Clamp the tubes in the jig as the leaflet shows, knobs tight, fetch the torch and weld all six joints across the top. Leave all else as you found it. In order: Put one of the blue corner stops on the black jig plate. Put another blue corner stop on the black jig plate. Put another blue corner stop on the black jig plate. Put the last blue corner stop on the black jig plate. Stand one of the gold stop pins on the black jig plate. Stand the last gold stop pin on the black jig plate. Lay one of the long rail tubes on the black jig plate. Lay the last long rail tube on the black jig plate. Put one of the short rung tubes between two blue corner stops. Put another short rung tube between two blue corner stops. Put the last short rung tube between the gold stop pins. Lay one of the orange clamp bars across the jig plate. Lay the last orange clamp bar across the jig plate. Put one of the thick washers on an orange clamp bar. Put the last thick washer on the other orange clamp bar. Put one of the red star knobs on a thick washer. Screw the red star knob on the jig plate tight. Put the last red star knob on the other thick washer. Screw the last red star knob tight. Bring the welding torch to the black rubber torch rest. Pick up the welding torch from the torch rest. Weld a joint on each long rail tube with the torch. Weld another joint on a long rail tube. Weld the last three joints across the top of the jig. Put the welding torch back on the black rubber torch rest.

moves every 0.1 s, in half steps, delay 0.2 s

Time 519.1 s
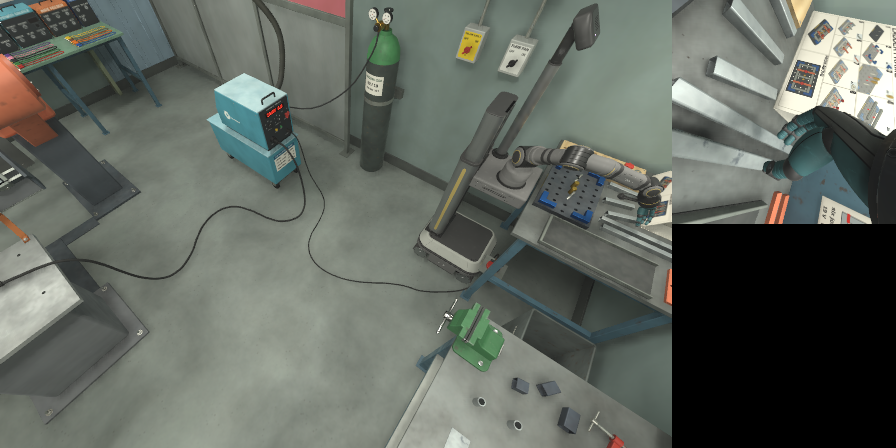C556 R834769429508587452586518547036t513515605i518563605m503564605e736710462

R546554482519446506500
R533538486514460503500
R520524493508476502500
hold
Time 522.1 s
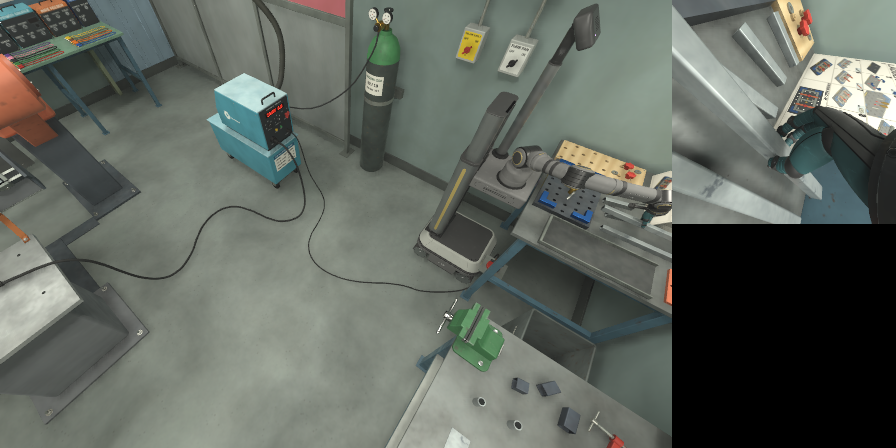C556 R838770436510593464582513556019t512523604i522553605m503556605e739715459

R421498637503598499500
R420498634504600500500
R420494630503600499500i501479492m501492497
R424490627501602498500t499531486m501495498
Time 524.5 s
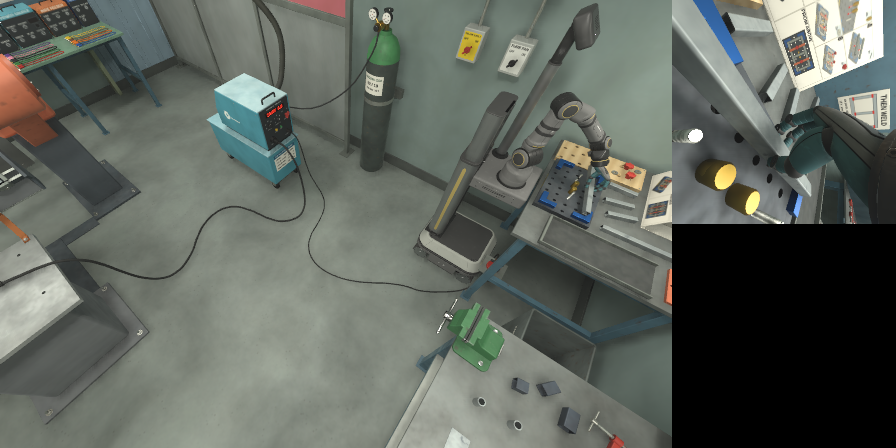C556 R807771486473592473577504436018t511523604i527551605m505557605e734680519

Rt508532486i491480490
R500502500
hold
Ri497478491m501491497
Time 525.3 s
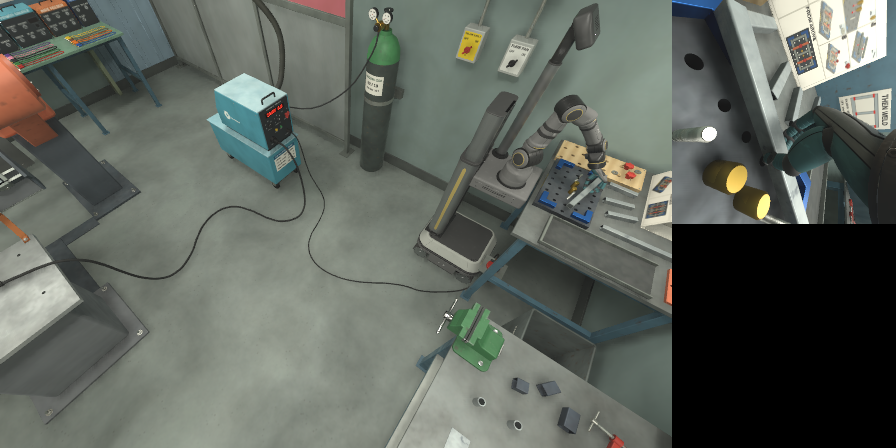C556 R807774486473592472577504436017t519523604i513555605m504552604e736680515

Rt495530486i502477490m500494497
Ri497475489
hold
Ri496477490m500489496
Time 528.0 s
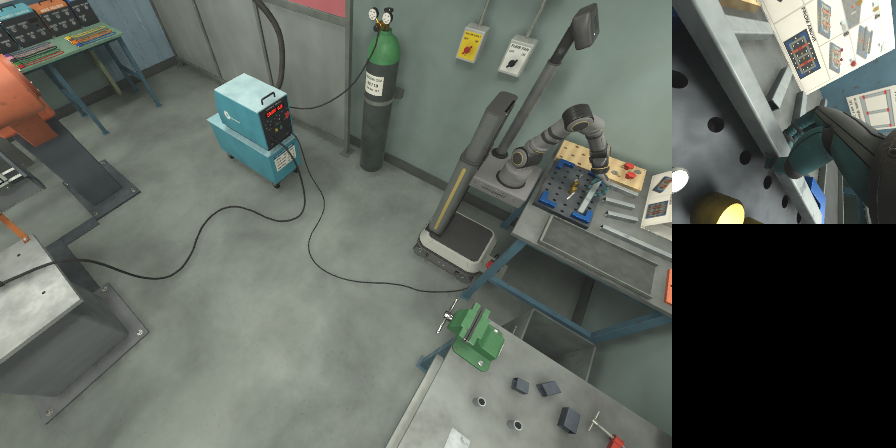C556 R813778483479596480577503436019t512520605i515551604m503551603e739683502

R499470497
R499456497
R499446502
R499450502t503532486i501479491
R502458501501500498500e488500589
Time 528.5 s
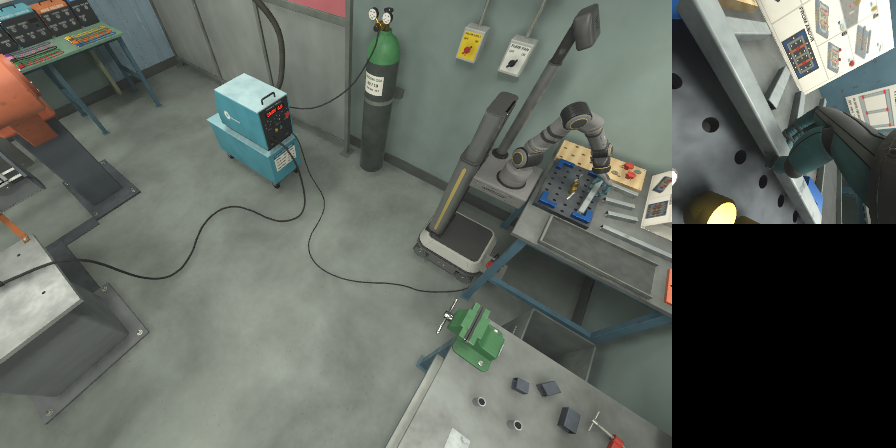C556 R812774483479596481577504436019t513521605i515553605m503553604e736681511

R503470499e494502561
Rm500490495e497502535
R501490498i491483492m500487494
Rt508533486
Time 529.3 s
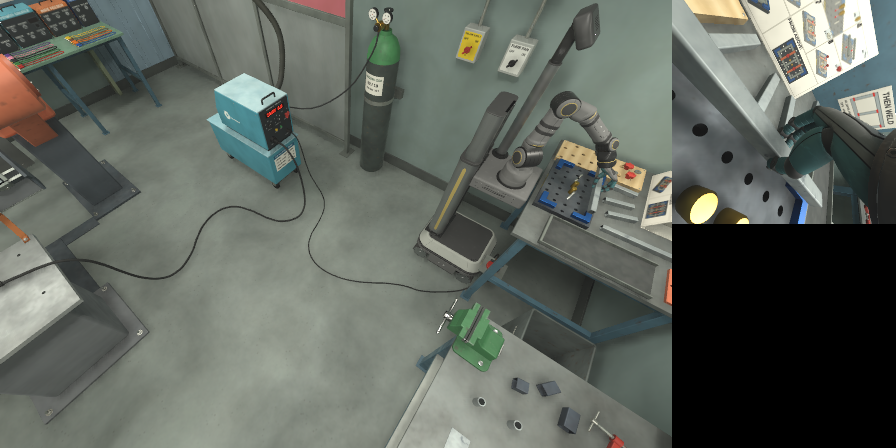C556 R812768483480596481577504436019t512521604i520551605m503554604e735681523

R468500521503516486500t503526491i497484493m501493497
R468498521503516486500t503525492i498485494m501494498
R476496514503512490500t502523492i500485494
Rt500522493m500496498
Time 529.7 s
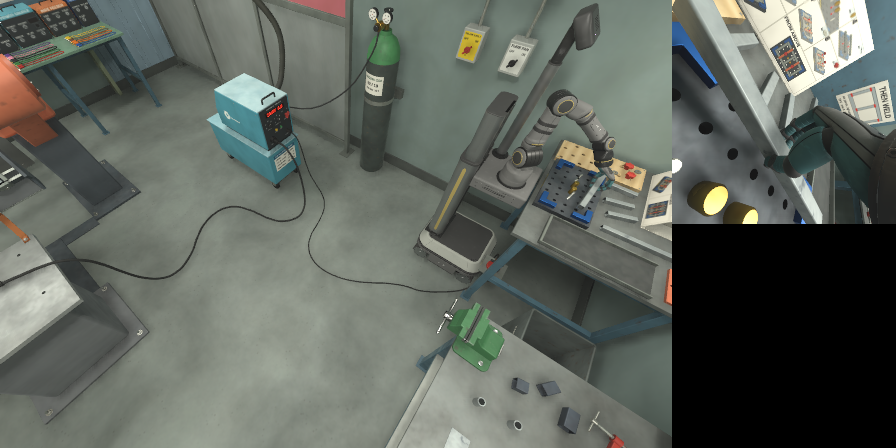C556 R809768486484597483573500432019t516521605i516553605m503552604e731682532

R495498502t498521493i501485494
R498498499t498520494i501485495
Rt497520494
hold
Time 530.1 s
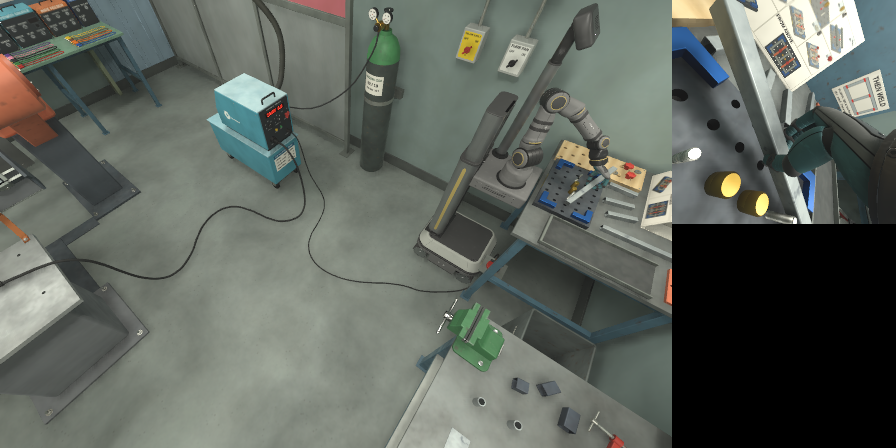C556 R807768487486598484571499429019t517521605i516554605m503552604e729683535

R501500498t499515496i500489496m501497499
R503504499503492504500t501506499i500497499m500499500
R504506497507486508500t502500500i500501500m499500500
R505508498509480512500m499500500
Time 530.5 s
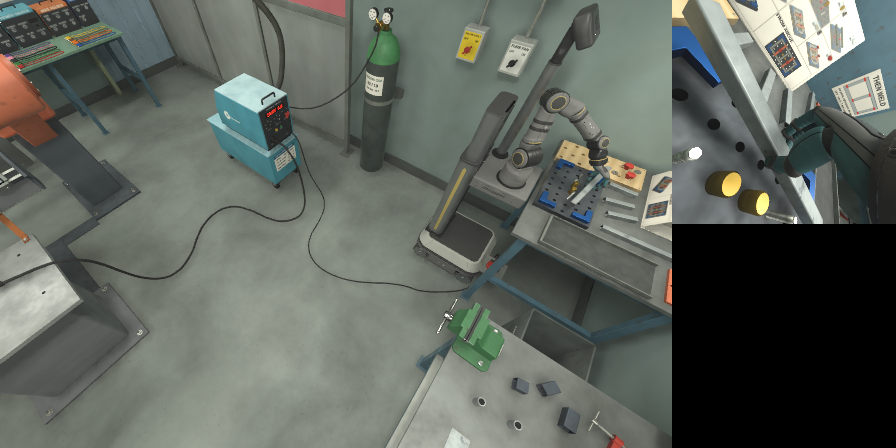C556 R807768488486598484571499429020t514520605i517553605m504553604e730683534

R504508497511480513500
R504508497509484509500t499501500
Rt498502500i501501500m501501501
Rt498503500
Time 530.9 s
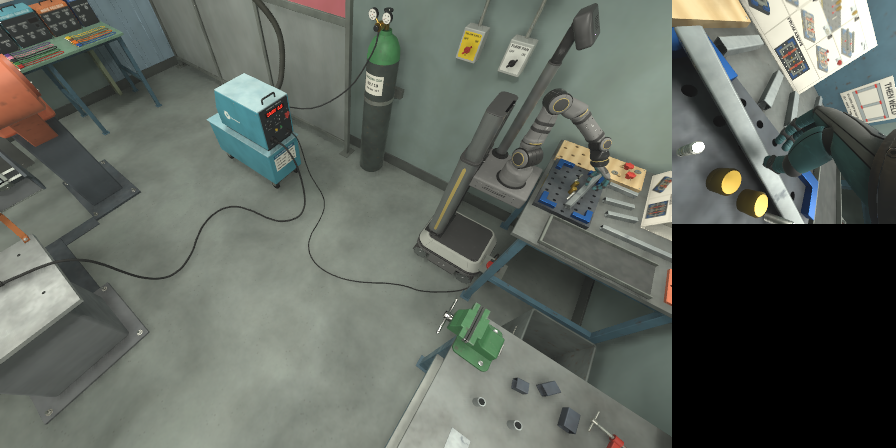C556 R808769488482597487577506436020t516520605i517554605m503553604e730681528

Rt498502500m500502501
Rt499502500
Rm500501500
hold
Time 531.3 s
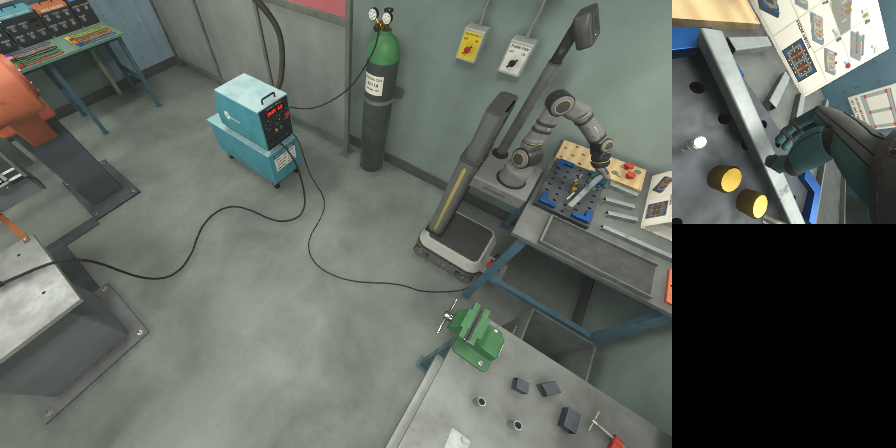C556 R808770488481597488579508439019t513524605i518555605m503555605e731681527

Rt499500500
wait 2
R501500498504508493500t500495500i500505500m500505500
R501500498508514486500t500491500i500509500m500509500
R500500500512520479500
R500500500512524477500
R500502500512524477500
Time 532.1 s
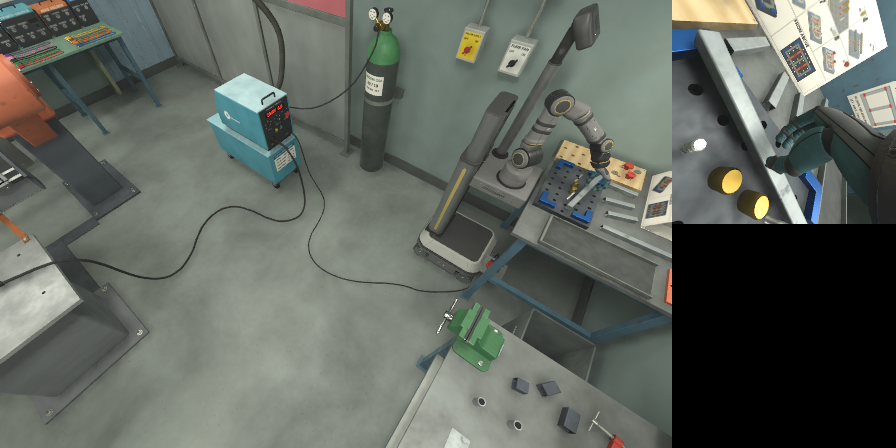C556 R808770488484598491576506436030t513518605i518561605m504561605e730681529

R502502501512524477500
R502502501512524477500
R502502501512522479500
R501502498509516484500
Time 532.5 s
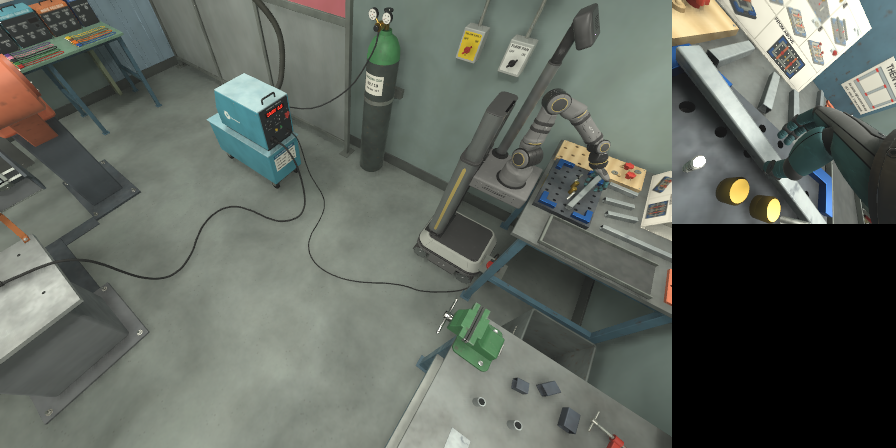C556 R809770488494600498569502428036t513515605i518564605m504564605e729682531

hold
hold
hold
hold
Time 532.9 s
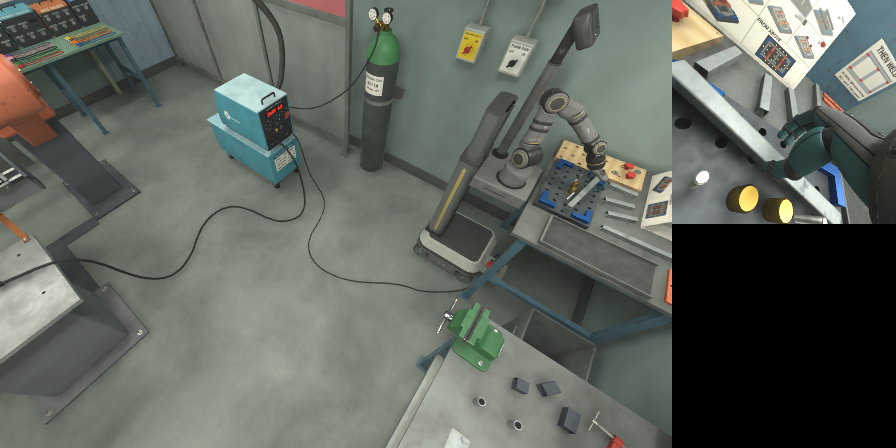C556 R809771489504600503562500421036t513515605i518564605m504564605e728682533

R500514500t500508500i500495500m500495500
R500528500
R500538500i500495500
R501538498t500506500i500495500m500495500
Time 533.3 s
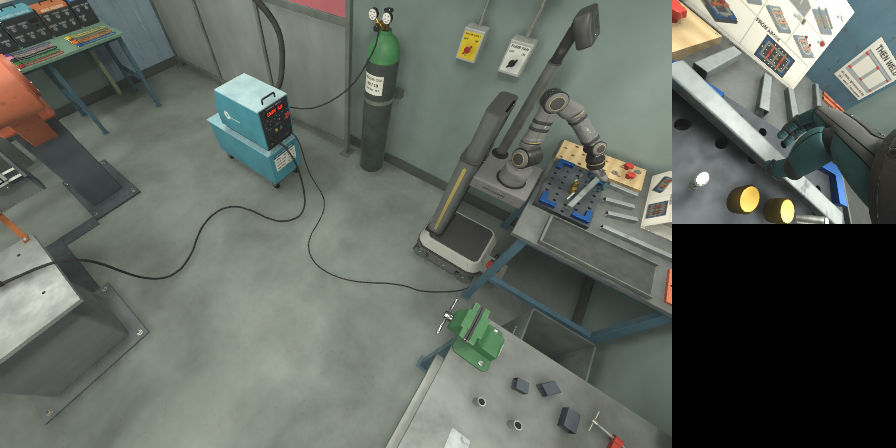C556 R809772489504600503561500421028t513520605i518561605m504560605e729682533

R501526498500498500500t500501499i500495500m500496500
Ri500495500m500495500
Rt500503499i500499500m500501500
Rt501517496i500493498m500498499
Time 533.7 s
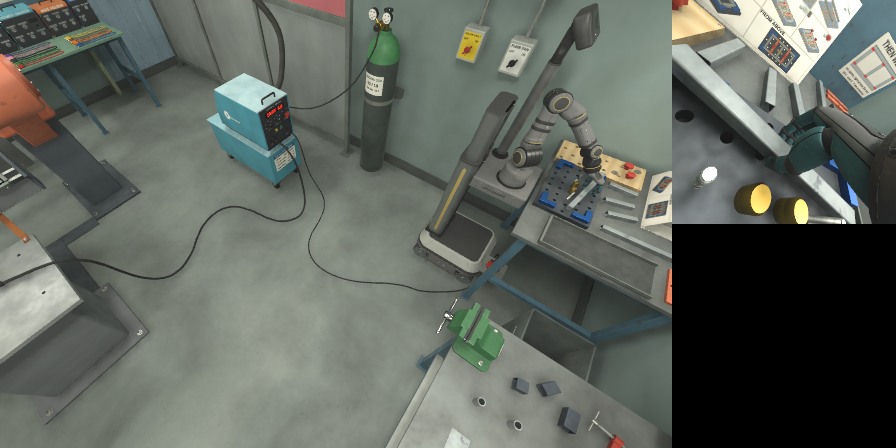C556 R809777489504600503562500421023t512521605i518557606m504557605e732683533

Rt503528491i499486495m500494498
Rt504534485i499480492m500490496
Rt504532486
Rm500489496
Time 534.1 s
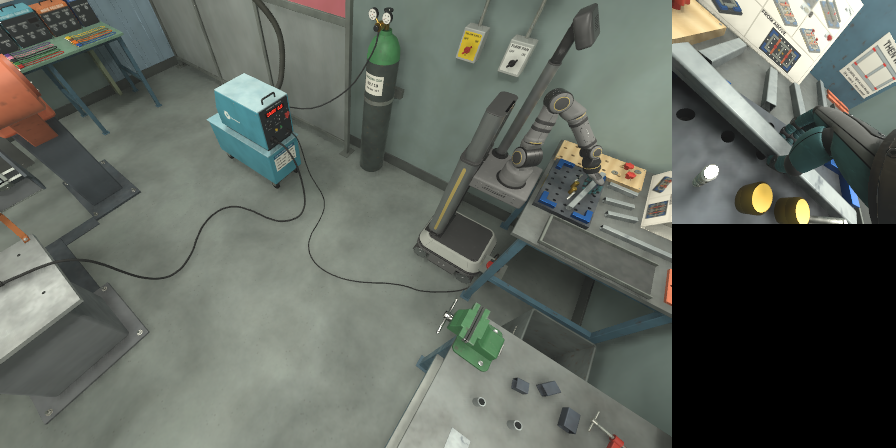C556 R809777489504600503562500422019t512524604i517556605m503557605e733683533

R502488496500496500500i499480492
R503480495503490499500
R507478492504480497500
R508482490505472496500
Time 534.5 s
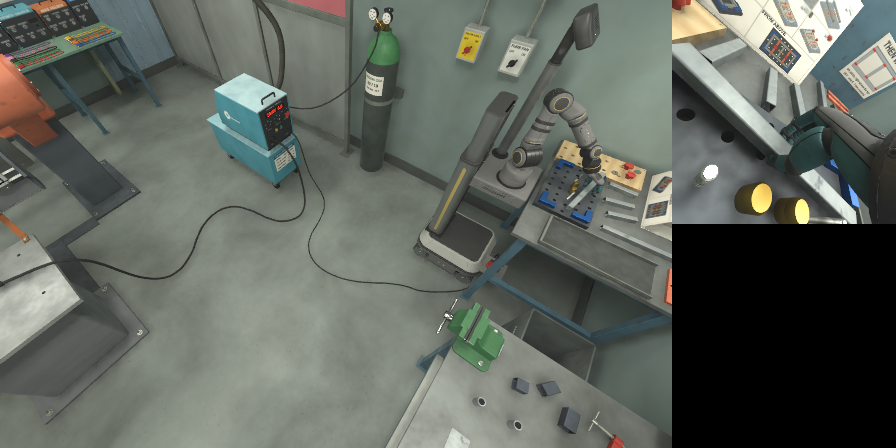C556 R809777489504600503563500422019t512524604i517556605m503556605e733683533

R508488489506466494500
R508494486505466496500
R506496485505468496500
R505502482501472498500
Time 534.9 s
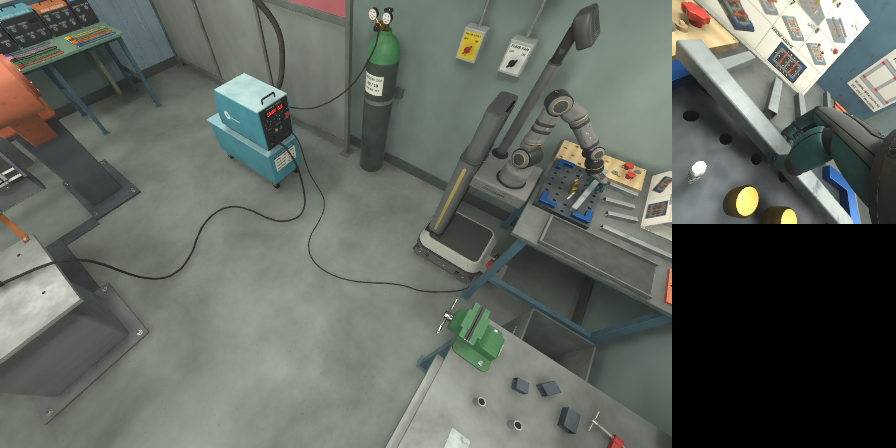C556 R811774488506600507575500434019t513524604i516556605m502556605e729681525

R503504481501478498500
R500508479500482500500
R496510482500488500500
R493510483t502531486i501479492
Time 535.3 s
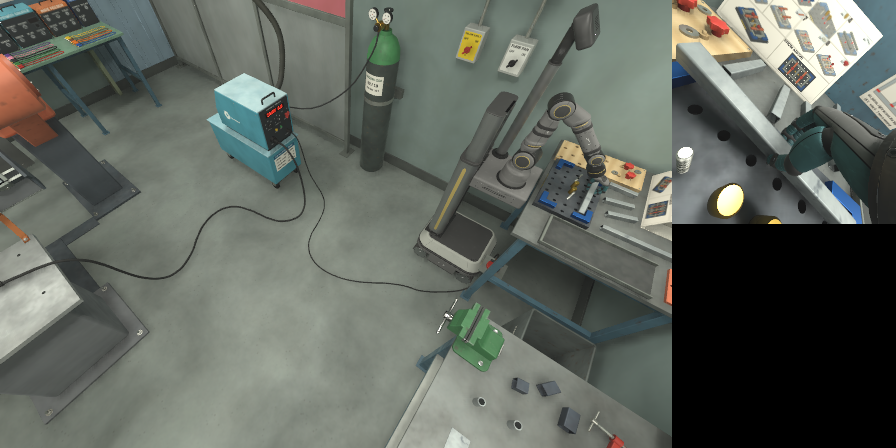C556 R811775486506599509583500444019t513524604i516556605m502556605e729680518

R494508485
hold
hold
hold
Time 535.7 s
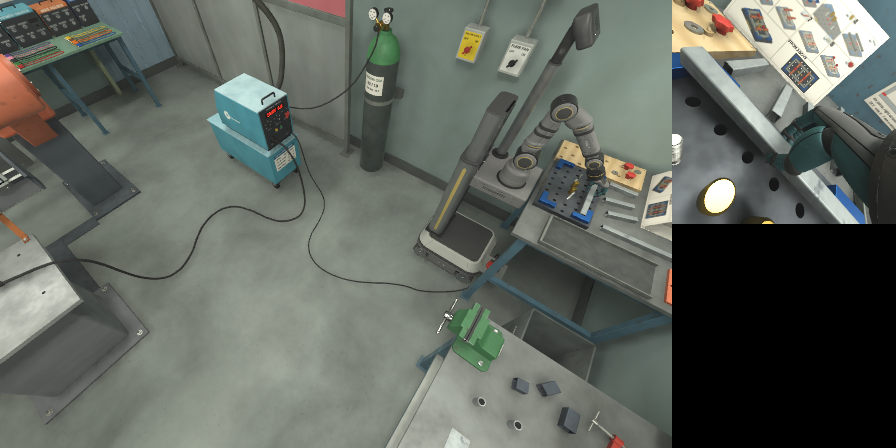C556 R811776484506599509585500447019t515525604i516556605m503556605e730680516

Rt499530486i501478491
hold
hold
R496502495496502503500t497530486
R496508498493504505500
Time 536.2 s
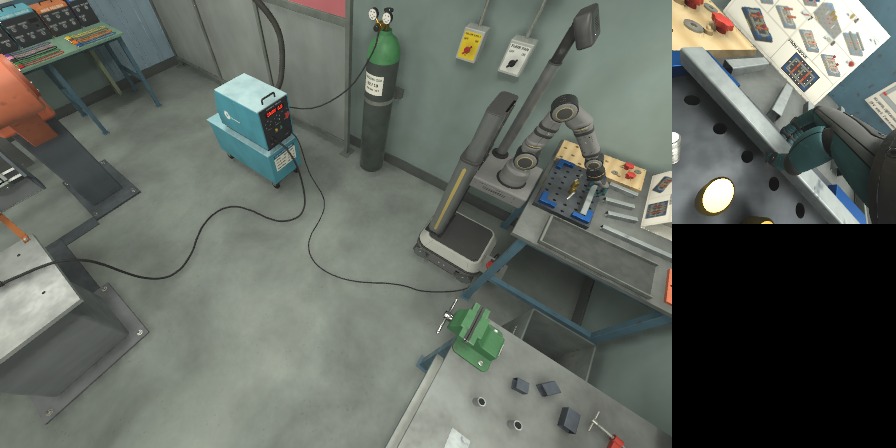C556 R811777484506599509585500447019t515525604i518557606m503556605e730680516

R498512499489508508500
R500514500489510508500
R504514500489510508500
R507512499492512507500
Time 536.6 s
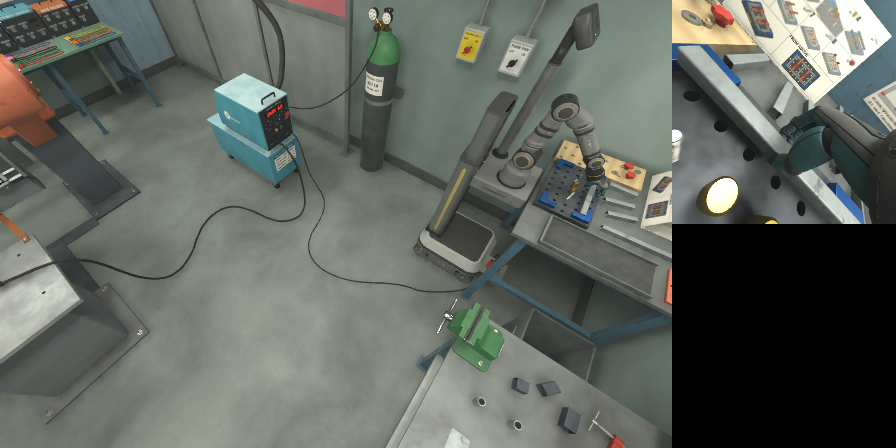C556 R811778484503600504583500445019t515525604i518556606m503556605e732680518

R506506497
hold
R502500496
R502500496498500499500
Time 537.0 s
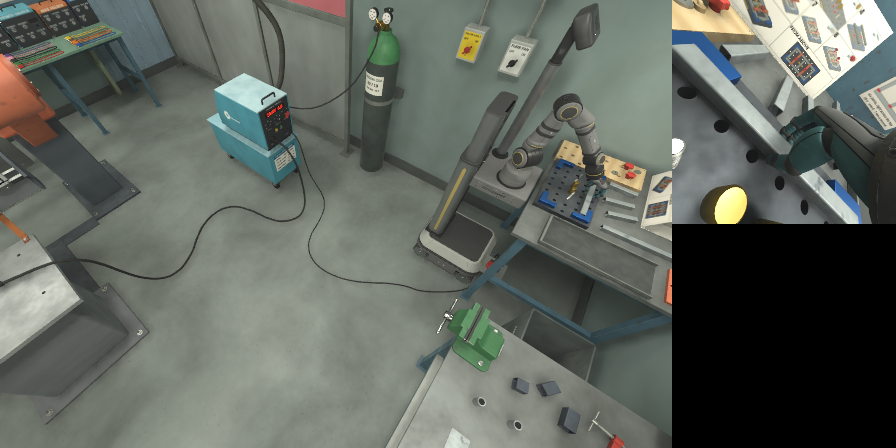C556 R812780484500600501581501441019t513525604i518556605m503556605e734680518

hold
hold
hold
hold
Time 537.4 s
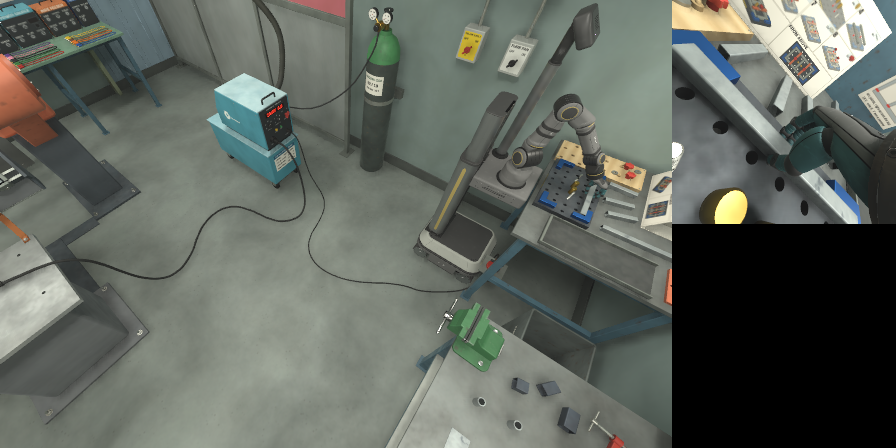C556 R812780484500600500580500440019t513525604i518556605m503556605e734680517

R499502497t498523491i499484494m501492496
R499500497t499508498i500494499m500497499
Rt500499500i500501500m500501500
R499498497t500499500i500501500m500501500
Rt500498500i500502500m500502500
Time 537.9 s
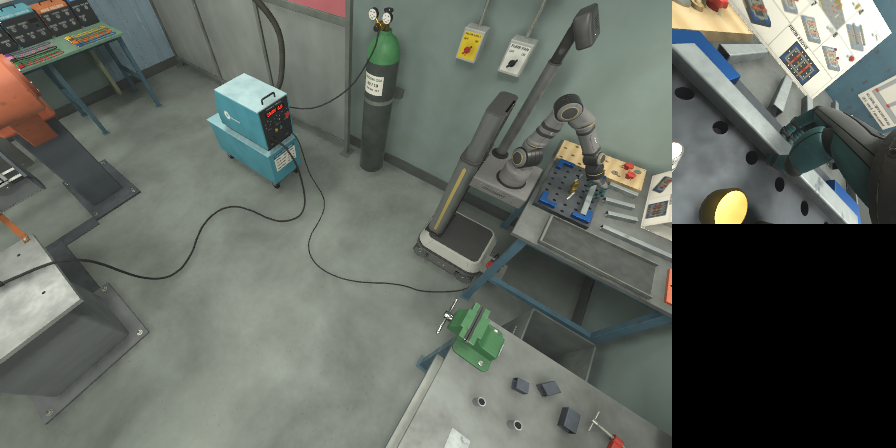C556 R812780484500600500580500440019t513524604i518556605m503556605e734680517

R499492497t500498500i500502500m500502500
R499474497t500494500i500505500m500505500
R502454492500504500500t500492500i500506500m500506500
R509452466501524494500t500494500i500504500m501504500
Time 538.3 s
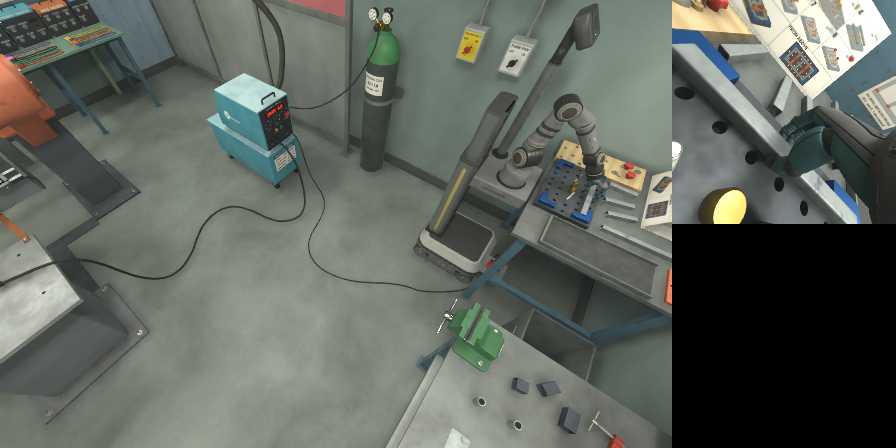C556 R812779484500600500580500441025t513521605i518559606m503559605e734680518

R518466434503548490500t500497500
R525484404504570484500
R532490388504584480500
R537490374500590475500
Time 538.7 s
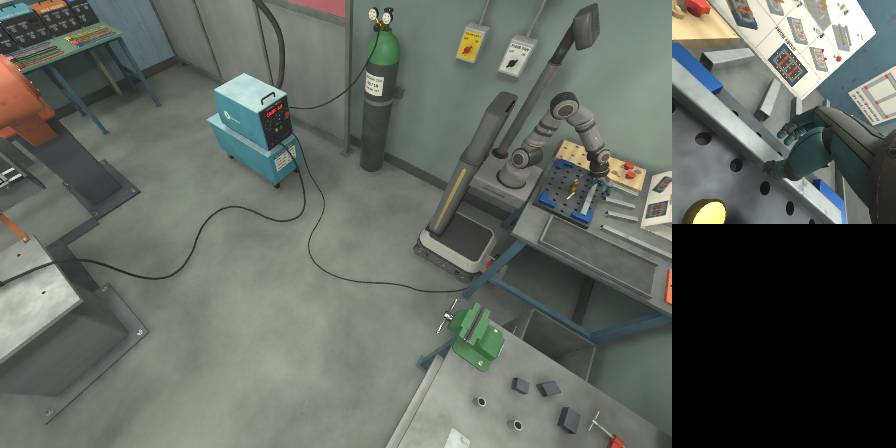C556 R813773480502600500575499433036t513515605i518564606m503564605e733680520

R540490369499596472500
R540496365498598474500e547550359
R538502364500600475500e560560378
R537504365500600475500e567570395
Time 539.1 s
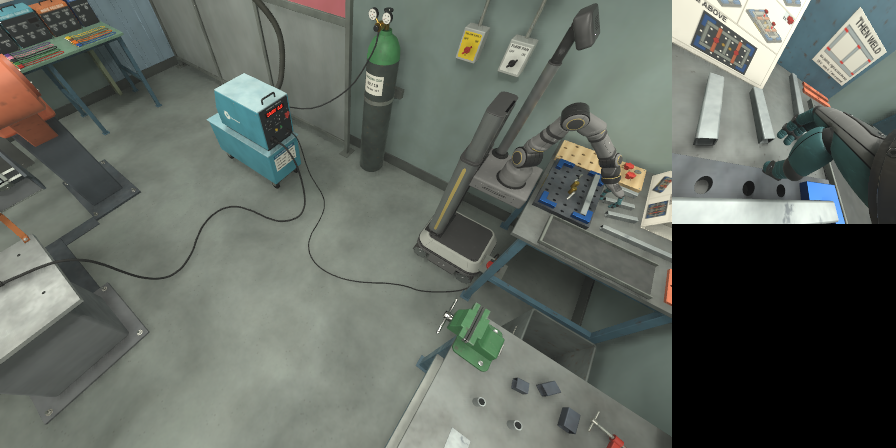C556 R818772463512599499537495407036t513515605i518564606m504564605e737682501

R537504365502600476500
R542508365501598478500
R548514362501594478500
R556528373501576482500
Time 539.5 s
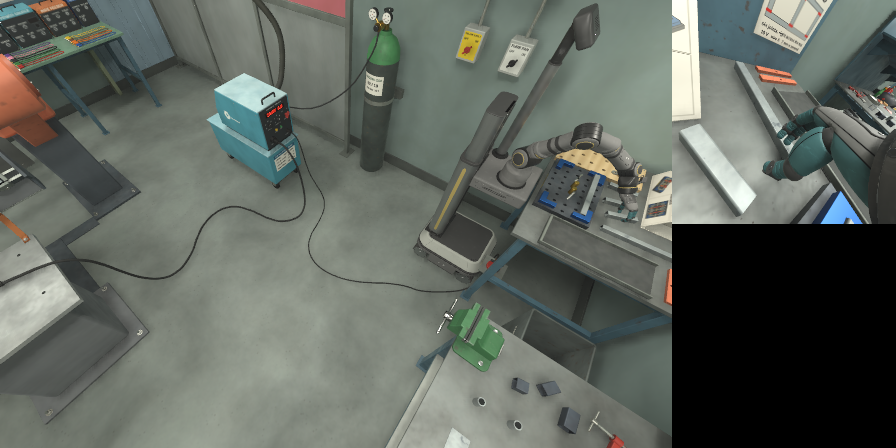C556 R825772442523597491484494401036t513515605i518564606m504564605e746692483

R561540388500556487500
R558542415499532493500
R549538440
R533526465498506499500
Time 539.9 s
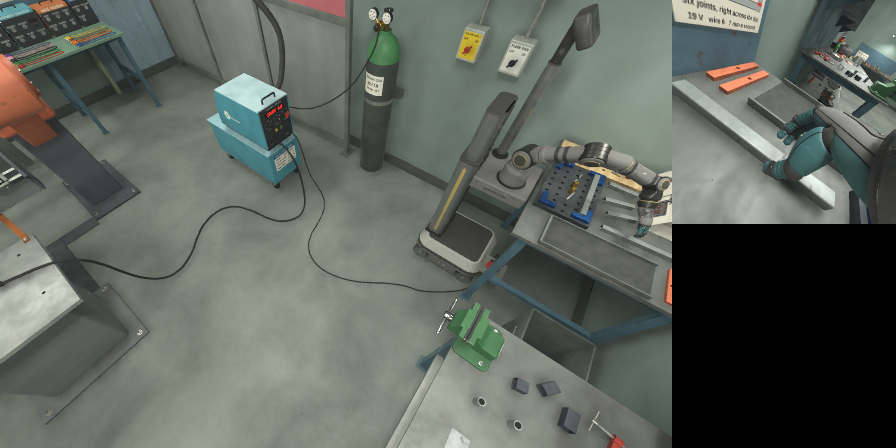C556 R833774421527595481443500418036t513515605i518564606m504564605e761708474

hold
hold
hold
hold
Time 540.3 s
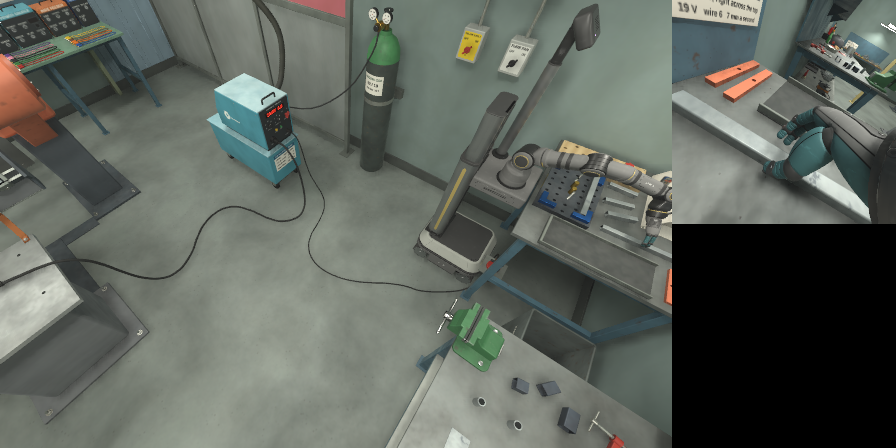C556 R839779414526594479437500422036t513515605i518564606m504564605e769720473

R500500500
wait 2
R500514500498498499500t500505500i500494500m500495500
R499526497t500506500
R499534497500496500500t500506500i500493500m500495500
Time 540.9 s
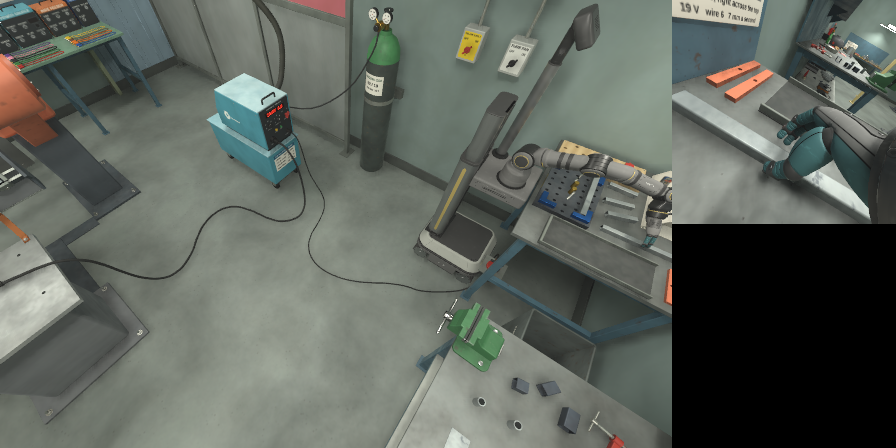C556 R839780413527594479438500422035t513515605i518563606m504563605e769720473

R499532497t500505500i500493500m500495500
R498522499t500505500i500498500m500495500
Rt500504500m500495500
Rt500505499i499493498m500498499
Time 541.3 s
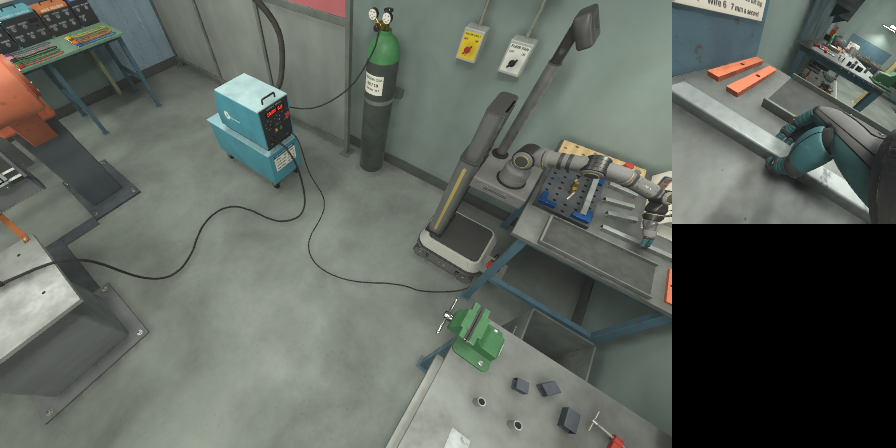C556 R839785413527594479439500421023t513522605i518557606m504557606e770721472

Rt501517494i499485495m500494497
Rt503527489i499478492m500490496
Rt503530487i499477491m500489496
Rt503530487i498477491m500489496
R500498500
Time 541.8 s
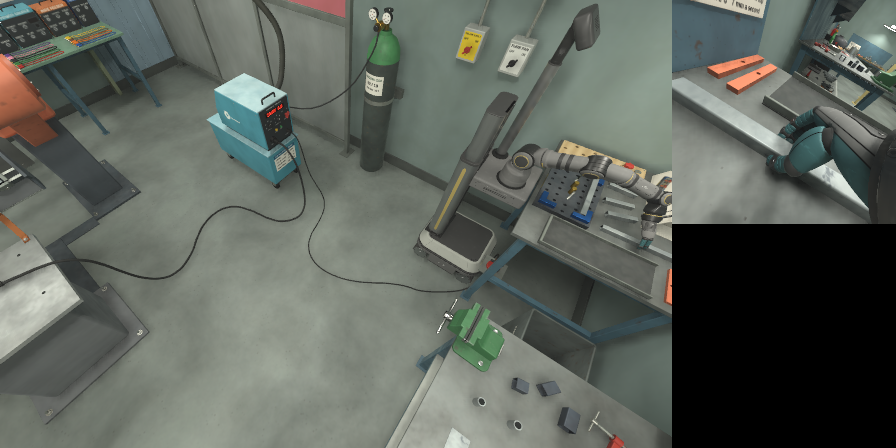C556 R839785413527594479439500421019t513524604i519555605m504556605e770721472

R500484500e493496496
R498466499
R496440500498498499500
R487418502498494499500
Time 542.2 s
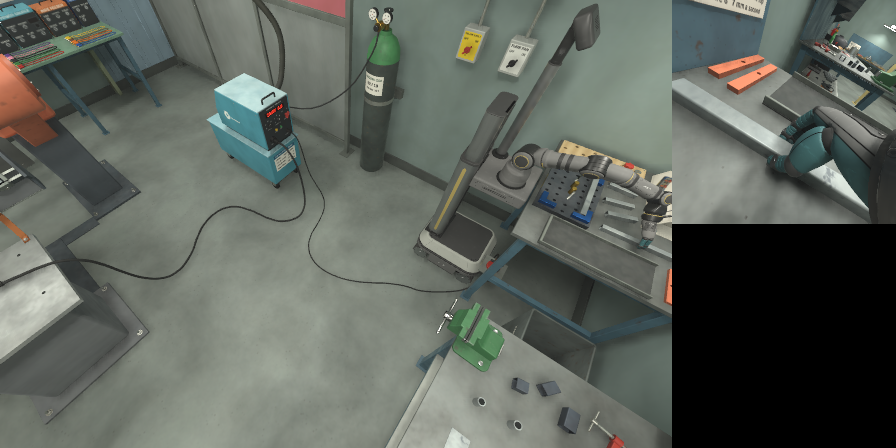C556 R839785413527594479439500421019t511523604i515555605m503555605e769721472

R459418512498476499500
R427432521501456498500
R393448533500438500500e349366518
R364460544500422500500e328364547
